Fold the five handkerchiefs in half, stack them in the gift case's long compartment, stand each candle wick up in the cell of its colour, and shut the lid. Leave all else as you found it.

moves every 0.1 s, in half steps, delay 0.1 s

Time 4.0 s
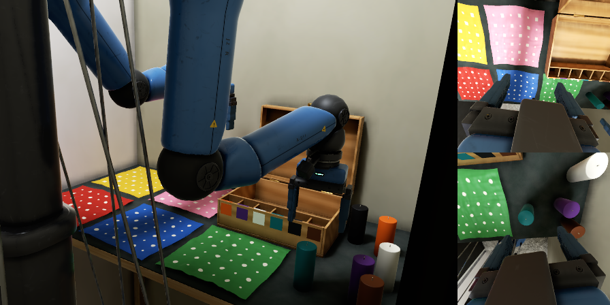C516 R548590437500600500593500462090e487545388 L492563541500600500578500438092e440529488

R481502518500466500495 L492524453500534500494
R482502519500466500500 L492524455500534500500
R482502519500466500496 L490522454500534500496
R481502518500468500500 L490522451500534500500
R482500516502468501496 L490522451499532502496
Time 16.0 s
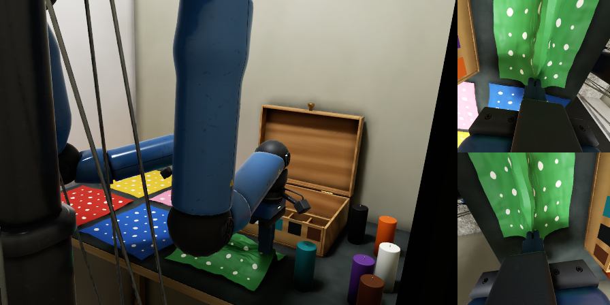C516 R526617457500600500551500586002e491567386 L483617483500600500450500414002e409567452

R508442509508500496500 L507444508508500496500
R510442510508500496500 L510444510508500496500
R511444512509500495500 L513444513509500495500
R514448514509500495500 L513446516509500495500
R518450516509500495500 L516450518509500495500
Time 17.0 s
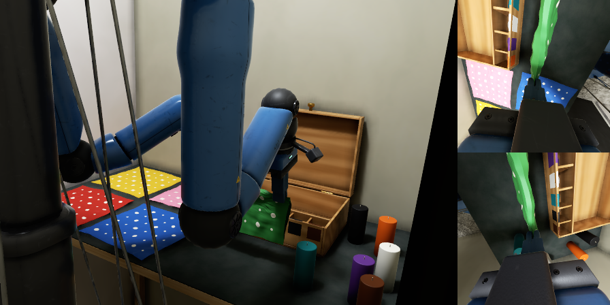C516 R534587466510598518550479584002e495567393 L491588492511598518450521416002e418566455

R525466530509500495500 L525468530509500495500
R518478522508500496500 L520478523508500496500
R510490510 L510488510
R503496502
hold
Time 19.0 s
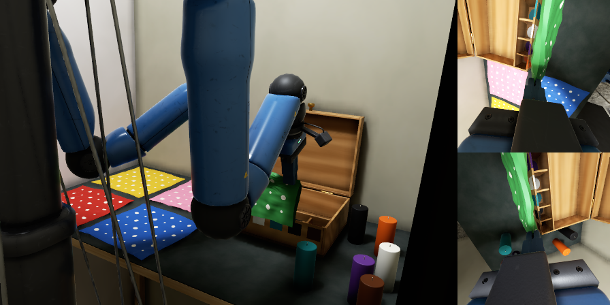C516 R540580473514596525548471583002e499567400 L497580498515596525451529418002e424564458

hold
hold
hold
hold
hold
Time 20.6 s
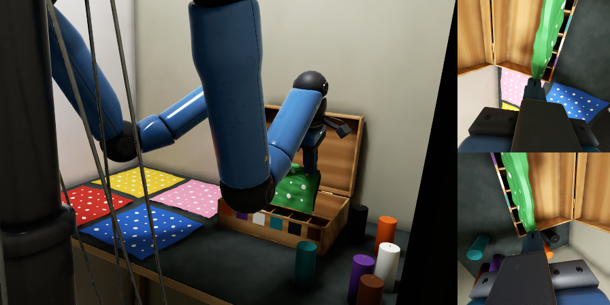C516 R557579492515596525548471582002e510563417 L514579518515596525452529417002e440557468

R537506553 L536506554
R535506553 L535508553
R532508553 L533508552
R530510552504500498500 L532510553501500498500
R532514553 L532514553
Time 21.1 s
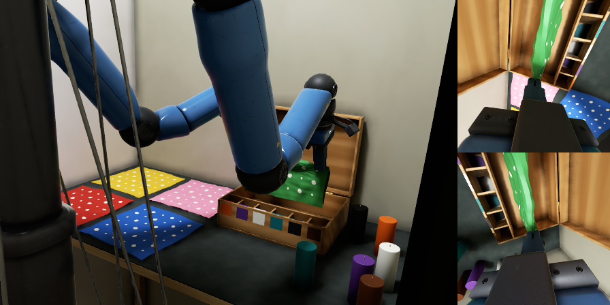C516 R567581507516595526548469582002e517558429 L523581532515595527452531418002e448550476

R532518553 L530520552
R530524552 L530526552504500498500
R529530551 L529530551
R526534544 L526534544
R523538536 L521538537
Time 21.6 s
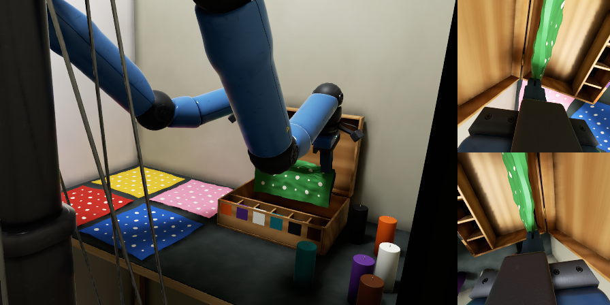C516 R575588521516595527548468582002e523551439 L532588547516595528452532418002e456541485

R518544529 L516546531
R514550524 L514550524
R509546515 L510544516
R505534509 L505534509
R502518504 L500518503
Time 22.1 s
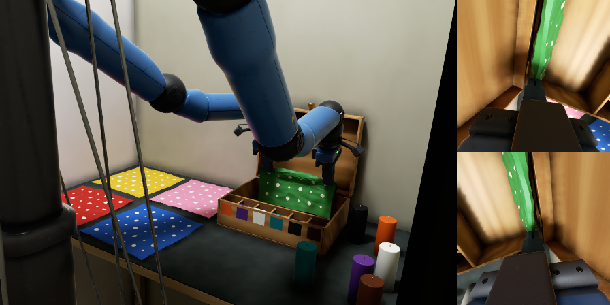C516 R579600528516595527548468582002e527546444 L536600554516595528453532418002e462531491

L498506499
L498500499
hold
hold
hold
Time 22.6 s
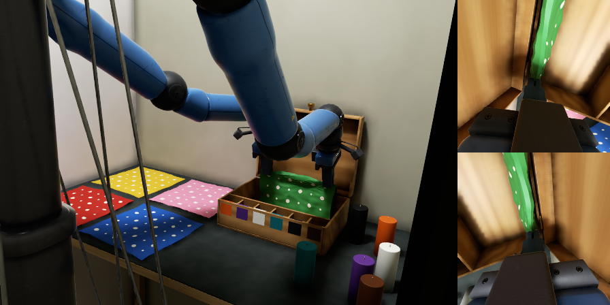C516 R579602529516595528548468582002e527545445 L536602554516594528453533418002e463530492

hold
R500500497
hold
hold
hold
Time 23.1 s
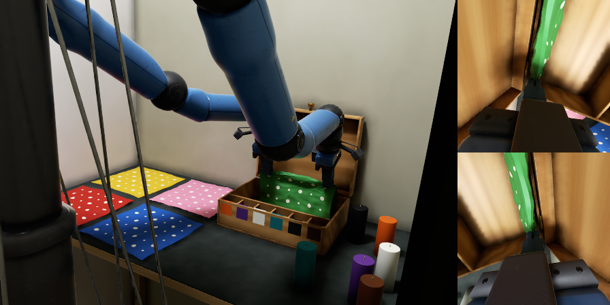C516 R579602528516595528548468582002e527546444 L536602554516595528453533418002e463530492

hold
R497500495 L497500495
R493502487 L493502487499502502500
R488506480497502500500 L487508477496502502500
R486510476496502502500 L483510474495500503500
R484514475495500503500 L484512475495500503500
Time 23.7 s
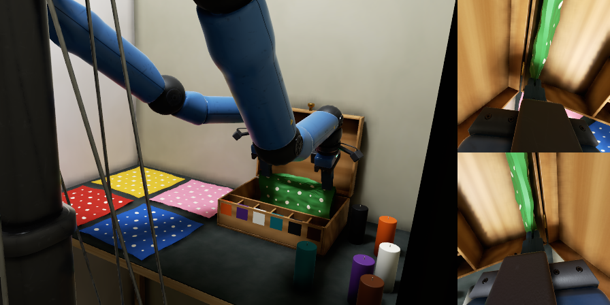C516 R578603526516595527548469582002e526548442 L535603551516595527452531418002e461533490

R486516473493500505500 L486516473493500505500
R486518473492500504500 L486520473492500504500
R486522476493500502500 L486522476492500504500
R486522479493500505500 L486520479495500503500
R486522479493500505500 L486522479493500505500
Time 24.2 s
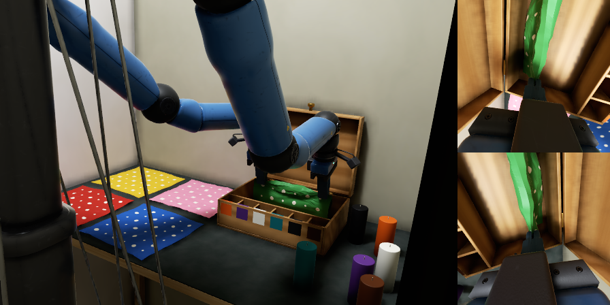C516 R574607519513597521549475583002e523551439 L531607545512597520451524416002e458537488

R487522477492500504500 L487524477492500504500
R487524477492500504500 L489522478492500504500
R488524480491500505500 L486524479492500507500
R488524480491500505500 L488524480492500507500
R489524481492500504500 L489526481492500504500
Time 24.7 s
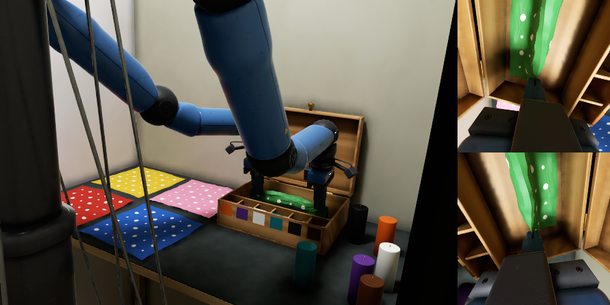C516 R570614513509599514550484585002e523552437 L527614538508599514450516415002e458538487

R489526481492500504500 L489526481492500504500
R488526480491500505500 L486524482491500505500
R488524480492500507500 L486524482491500505500
R489524481492500507500 L489526481491500505500
R491524483492500504500 L491524483491500505500
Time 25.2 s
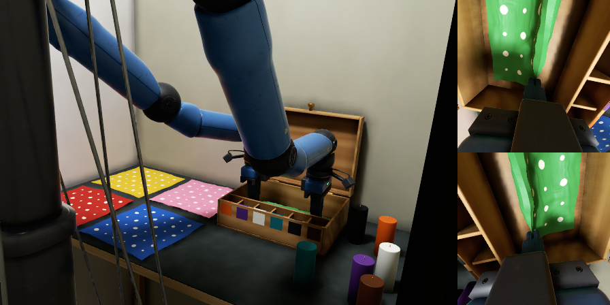C516 R567621508504600506551493586002e523552437 L524621533503600505449506414002e459536488

R493520487493500502500 L491520485
R493514489495500503500 L493514489496500502500
R497506495 L495508493
hold
hold
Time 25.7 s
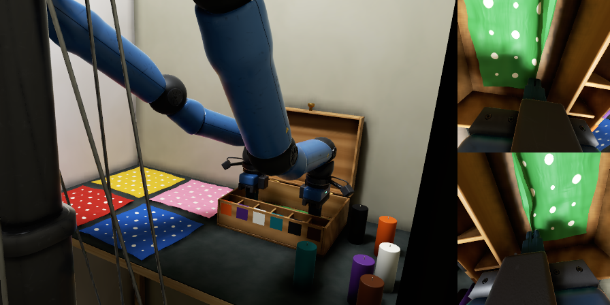C516 R565626504500600500551499586002e523551438 L522626530500600500449500414002e463532490

hold
R498500499500500500516 L498500499500500500516
hold
L500498500
hold
hold
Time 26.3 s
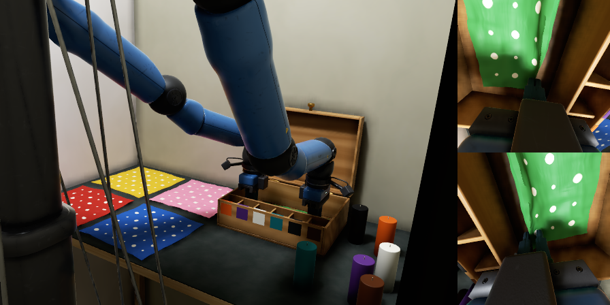C516 R565626504500600500551499586018e523551438 L522626530500600500449500414005e462532490

hold
L498500499
R500498497 L498500496
R498498496 L497500495
R497500495 L497498495
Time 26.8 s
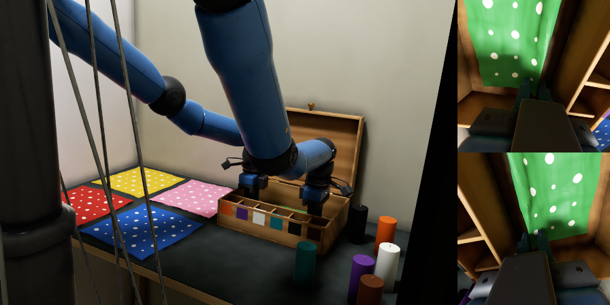C516 R565626504500600500551500586018e523552438 L522626530500600500449500414018e462533489

R497498495 L495498493
R497494495 L497494495
R498484496 L498486496
R498470499 L502470501
R500454503 L500452503
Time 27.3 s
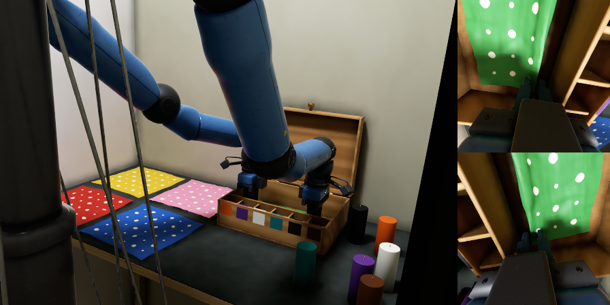C516 R564625503500600500551499586018e522553436 L521625528500600500449500414018e459538487

R500438503 L500436503
R502426501 L502428501
R500424500 L500426500
R500436500 L500438500
R500458500 L500458500
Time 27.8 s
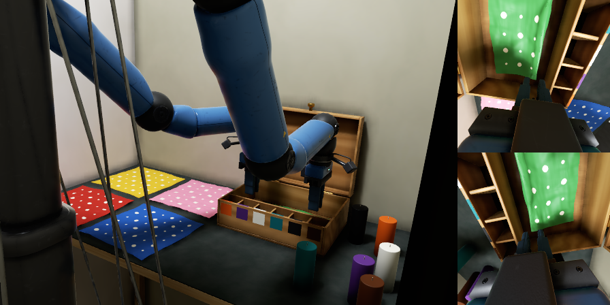C516 R565607503501600501551499586018e522553436 L521607529501600500449501414018e455542484

R502476501 L500476500
L500490500
hold
hold
R498500499
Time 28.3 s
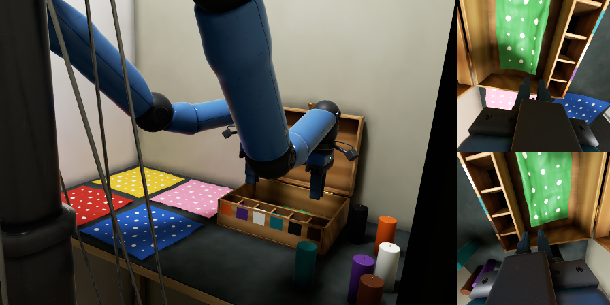C516 R565601504500600500551499586018e522553436 L521601529500600500449500414018e455542484

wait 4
R478500498 L478500498
R454498497500500500504 L455500495500500500504
R430498495 L431500494
R413498494500500500507 L412498492500500500507
R407500492 L405500491
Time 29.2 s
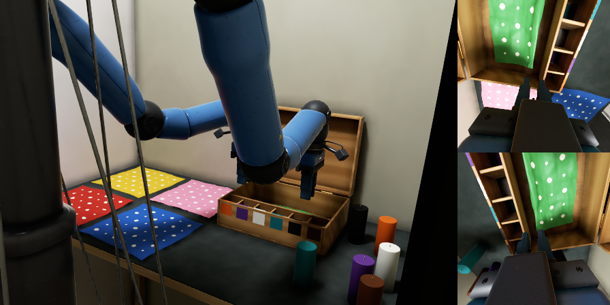C516 R556601503500600500551499586022e517556434 L513601528500600500449500414019e448549482

R407500492500500500503 L408500491499500502503
R408500491 L408502491
R409502492499500502504 L409502492499500502503
R409502492 L411502490
R408502491 L411502490502500501503
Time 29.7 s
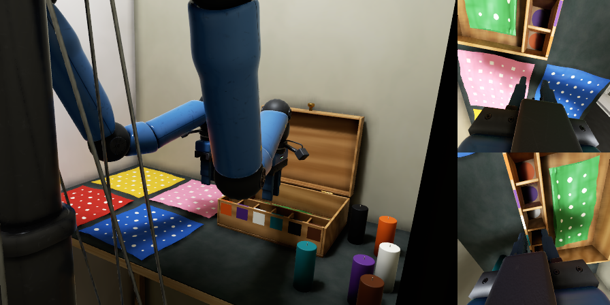C516 R530602501501600500551500586032e506561427 L487601526500600500449500414031e429560473

R409500489 L409502492
R410502488500500500504 L409504492499502502500
R412506489 L412508492
R412512489500502503500 L414512493500502500504
R412518489500504503500 L414516493502504501500
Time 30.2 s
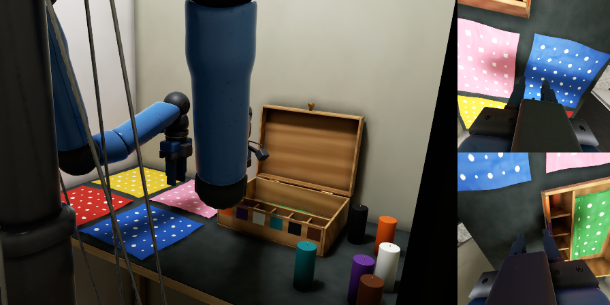C516 R505602498501600500551499586036e498563421 L462603524500600500449500414034e414565464

R412522489500504500503 L414522493
R412526489 L414526493499504502500
R413530484499502502500 L415530491499504502503
R413532484500504503500 L415534491
R417534485502504501503 L419534492502502501500
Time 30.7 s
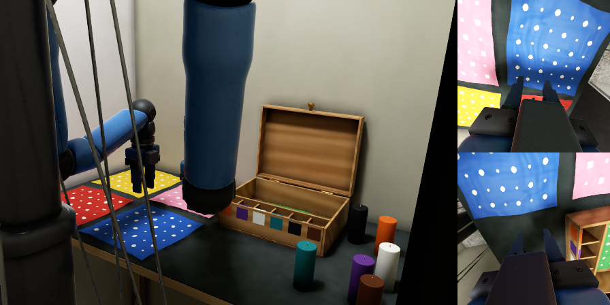C516 R480609495501600500554500584039e492564417 L438609522500600499446500416041e404567452

R433528491 L435528495
R452520493499502502500 L454520497500502500500
R475510496 L476510499
hold
hold
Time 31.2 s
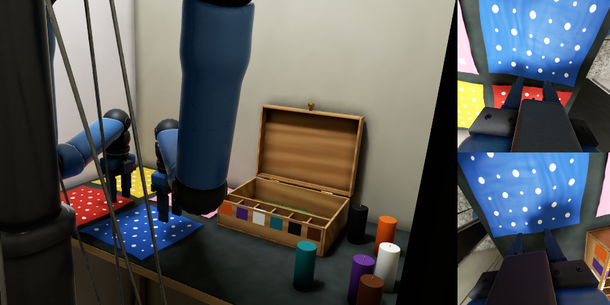C516 R464616492501600500556500583042e489564416 L422616520500600500444500417041e401567444

hold
R500498500
hold
hold
R502498501
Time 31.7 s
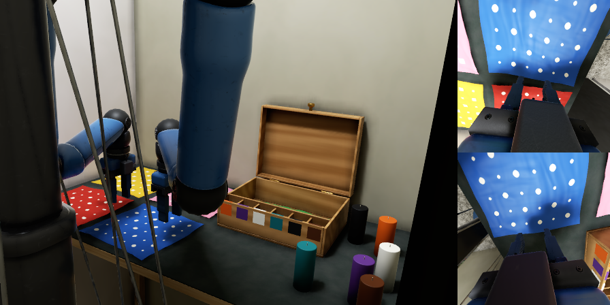C516 R464616492500600500556500583042e489564416 L422616520500600500444500417041e401567444

hold
hold
hold
R500528497 L501528498
R501556498 L501556498
R502566497 L503564500502502501500
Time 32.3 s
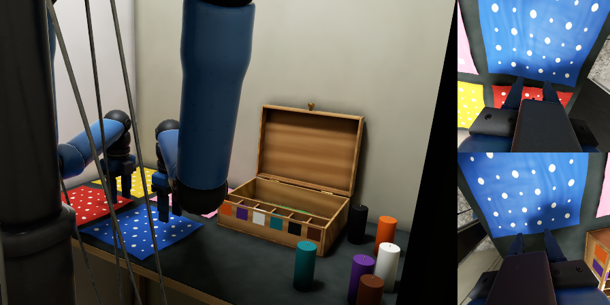C516 R465618492500600500556500583042e489564416 L423618520500600500444500417041e401567444

R502560497503502500500 L506558499
R502538497 L504536498
R501512498502500501500
L498500499
hold
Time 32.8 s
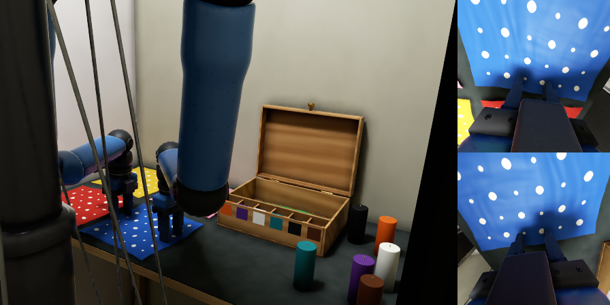C516 R465630491500600500556500583042e489565415 L423630520499600500443500417041e401567443

hold
hold
R500500500
R500504500 L500502500
R500506500 L500504500
R500504500 L500504500
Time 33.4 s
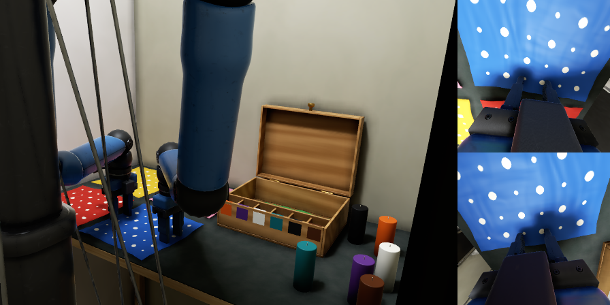C516 R465631491500600501556500583042e489565415 L423631520499600500444500417041e401567443

R500504500 L500504500
R500506500 L500506500
R500506500500500500493 L500504500500500500495
L500504500
L500506500498500499494
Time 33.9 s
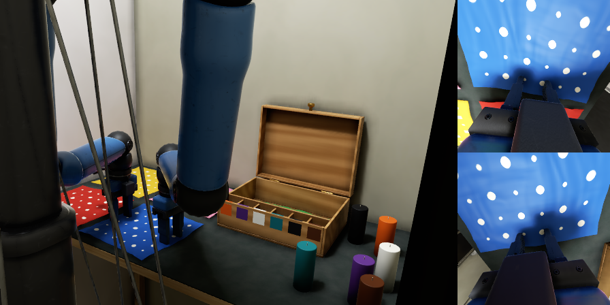C516 R465631491500600500556500583042e489564415 L423631520499600501444500417041e401567443

hold
L500504500
hold
R500504500500500500494 L500504500500500500495
L500506500
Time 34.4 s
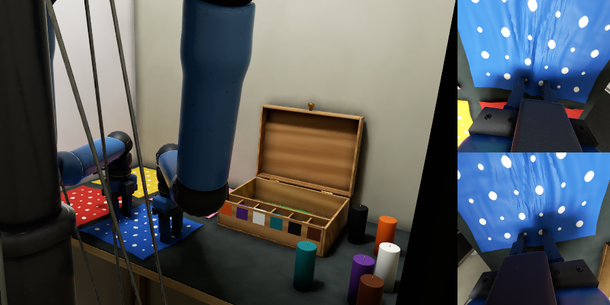C516 R465631491500600500556500583031e489564416 L423631520500600500444500417031e401567443

hold
L500504500
R500506500500500500495 L500504500500500500493
hold
R502504501
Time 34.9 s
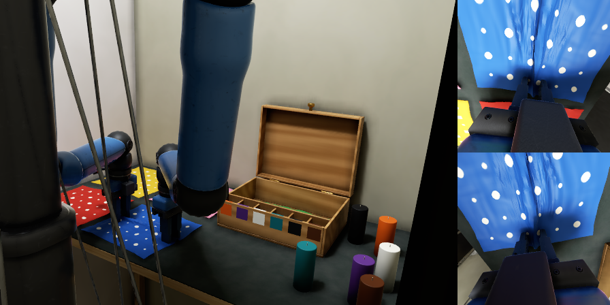C516 R465631491500600500556500583026e489564415 L423631520500600501444500417025e401567443

L500506500
R500506500500500500494 L500506500498500499495
L500504500
R500504500
hold
R500506500500500500495 L500506500500500500494
hold
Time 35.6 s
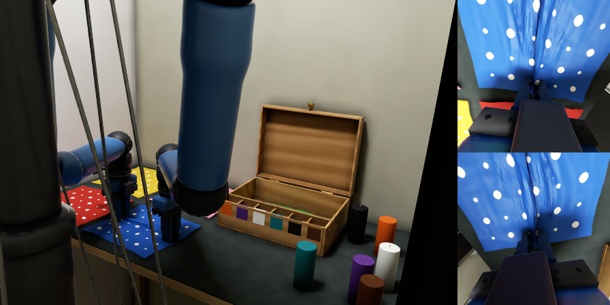C516 R465631491500600500556500583020e489564416 L423631520500600500444500417020e401567443

hold
R502504501
R502504501500500500494 L500506500500500500495
R500506500
L500504500
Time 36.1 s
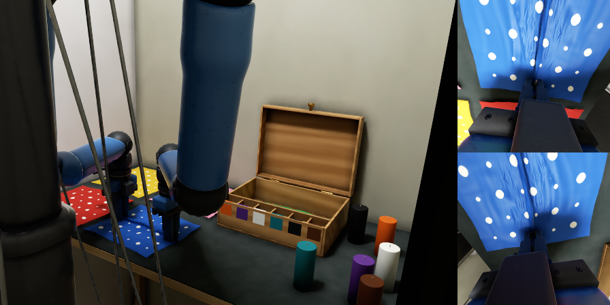C516 R465632491500600500556500583010e489564416 L423631520500600501443501417011e401567443

hold
R500504500500500500497 L500506500498500499497
R500506500
hold
hold
R500506500500500500495 L500506500499500502495
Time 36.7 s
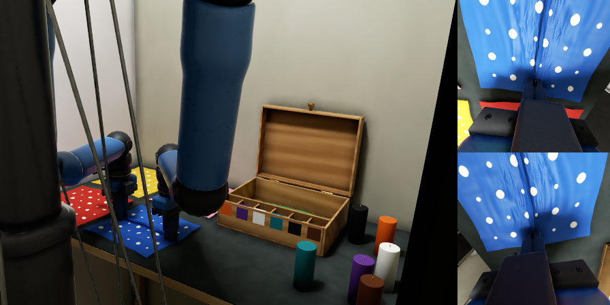C516 R465632491500600500556499583005e489564416 L423631520500600501444500417006e401567443

hold
hold
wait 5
R502490501 L500490500
R502472501 L500472500
R500450500499500502500 L500450500
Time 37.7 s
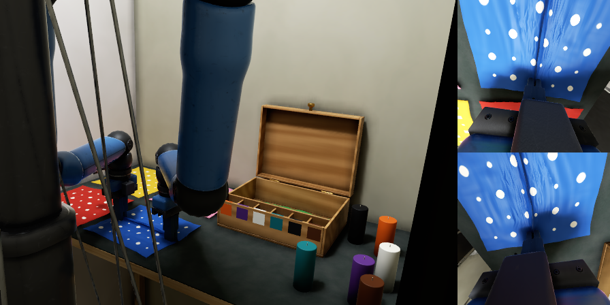C516 R465631491500600500556499583002e489565415 L423631520499600500444500417002e401567443

R498434499 L500434500500500497500
R501428498501500498500 L501428498
R504428501504500498500 L503428500502500497500
R510428503507498495500 L509428502507498495500
R515430507508498493500 L513430503509498495500
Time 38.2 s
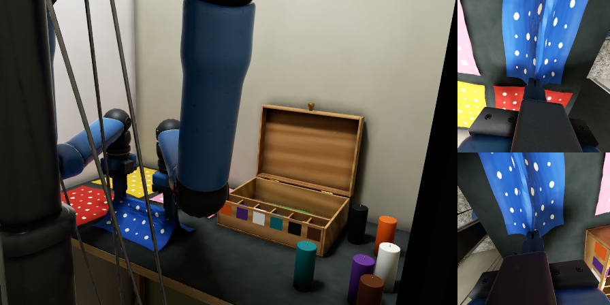C516 R465613491500600502556498583002e489565415 L424613520501600501443502418002e401567443

R519434508508498493500 L518434504509498495500
R527438508511498493500 L523438503509496495500
R534440509511496493500 L530440504511496493500
R544442509511496493500 L538442504511498493500
R553444511511496493500 L549446506511498493500
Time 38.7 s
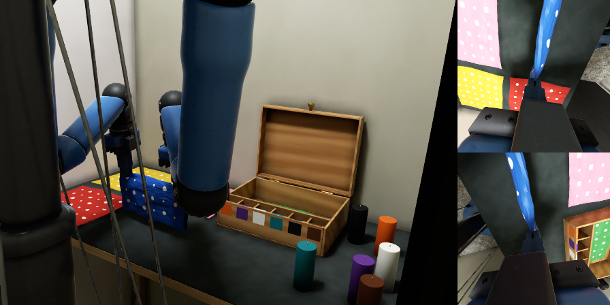C516 R472595494506599511554487583002e490565415 L429595521507599511446513417002e401567445

R560450512509496492500 L556450506509496492500
R564456513512498492500 L561456507509496492500
R567464512512498492500 L562464506511496493500
R565476508508498493500 L563476504509498495500
R565486505505498497500 L563486501507498495500
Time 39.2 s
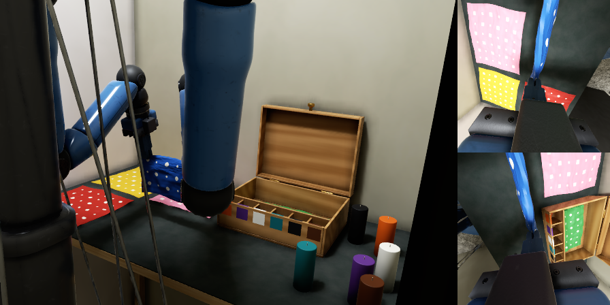C516 R488582497512597522550475583002e492565416 L445582523513597521450524417002e404567451

R567492502 L564490500
R568494498501500498500 L567492499501500498500
R569494496 L571494497
R572496496501500498500 L572496496
R574496497 L575496496501500498500
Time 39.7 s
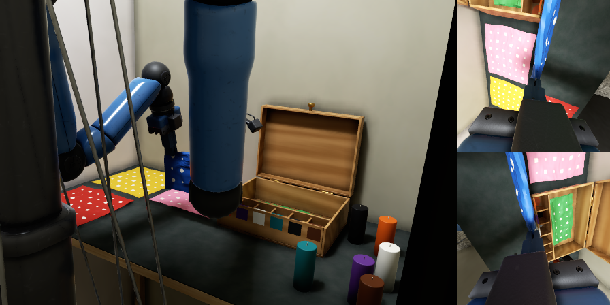C516 R507579497513596524549473583002e497565415 L463579522514596524451528417002e410566458

R575496496501500498500 L574496497
R574496497 L574496497
R572496499501500498500 L574496500
R573498502 L572498503501500498500
R572498506501500498500 L571498507
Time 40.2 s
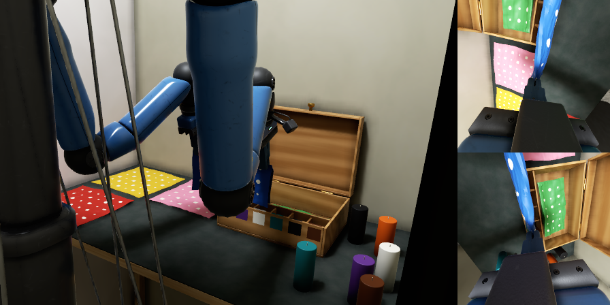C516 R528578496514596525548472583002e502564416 L484578522514596524452528417002e422564465

R569500509 L571500510
R573500512502502497500 L573500512502502497500
R574502513 L574502513
R576502517 L574502516503500500500
R572502522501500498500 L572502522
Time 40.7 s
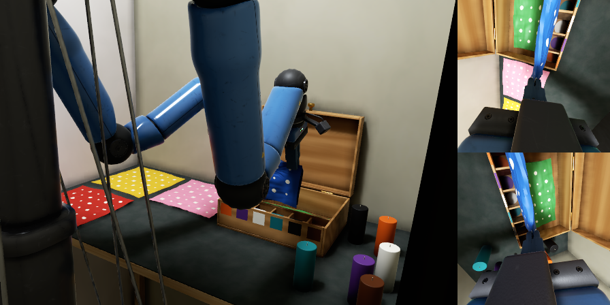C516 R548578499515595526549470582002e509562421 L504579525516595526451530418002e435559471

R569504526502500497500 L569504526502500497500
R559506532504500498500 L558506533
R550506540 L549508539502500497500
R543510549502500497500 L541510548
R539516554 L538516555
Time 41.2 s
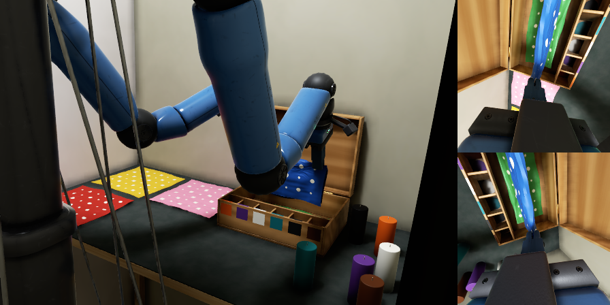C516 R566580507515595528548468582002e518557429 L522580533516595527452532418002e448550477

R536524557 L537524560501500498500
R536530557503500500500 L537532560504500498500
R532536553504500498500 L533536555
R527540547 L527540547
R521548537 L520548539502500497500
